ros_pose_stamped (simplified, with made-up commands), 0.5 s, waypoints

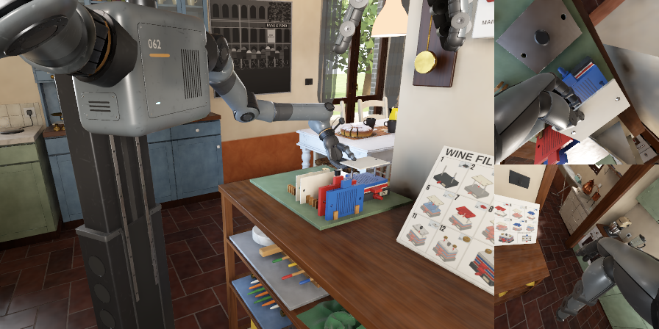R 554 -145 522, 0 0 -100, 100 0 0, 96, tips 17 -13 122, 29 106 123, 6 107 125, -18 107 121. L 428 640 138, 79 -59 -15, 7 -15 99, 0, tips 17 -40 123, 24 -54 124, 6 -54 124, -13 -53 120. Base. Camera 569 -582 499, -42 86 -30, 90 43 -3
right_pose: {position: {x: 0.5542, y: -0.1451, z: 0.5215}, orientation: {x: -0.707, y: -0.707, z: 0.000, w: 0.000}}
right_gripper: {position: 0.0960}
right_thumb: {thumb_x: 0.0169, thumb_y: -0.0127, thumb_z: 0.1219}
right_index: {index_x: 0.0291, index_y: 0.1060, index_z: 0.1235}
right_middle: {middle_x: 0.0056, middle_y: 0.1070, middle_z: 0.1246}
right_ring: {ring_x: -0.0180, ring_y: 0.1068, ring_z: 0.1211}
left_pose: {position: {x: 0.4279, y: 0.6402, z: 0.1381}, orientation: {x: 0.691, y: 0.312, z: 0.314, w: 0.572}}
left_gripper: {position: 0.0000}
left_thumb: {thumb_x: 0.0172, thumb_y: -0.0398, thumb_z: 0.1227}
left_index: {index_x: 0.0241, index_y: -0.0543, index_z: 0.1241}
left_middle: {middle_x: 0.0056, middle_y: -0.0535, middle_z: 0.1237}
left_ring: {ring_x: -0.0132, ring_y: -0.0534, ring_z: 0.1200}
base: {forward: 0.0000, left: 0.0000, turn_left: 0.000}

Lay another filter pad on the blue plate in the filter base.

right_pose: {position: {x: 0.5542, y: -0.1444, z: 0.5215}, orientation: {x: -0.707, y: -0.707, z: 0.000, w: 0.000}}
left_pose: {position: {x: 0.4279, y: 0.6402, z: 0.1221}, orientation: {x: 0.708, y: 0.318, z: 0.305, w: 0.552}}
left_gripper: {position: 0.0004}
left_thumb: {thumb_x: 0.0235, thumb_y: -0.0726, thumb_z: 0.1047}
left_index: {index_x: 0.0221, index_y: -0.0351, index_z: 0.1153}
left_middle: {middle_x: 0.0056, middle_y: -0.0437, middle_z: 0.1192}
left_ring: {ring_x: -0.0132, ring_y: -0.0508, ring_z: 0.1190}
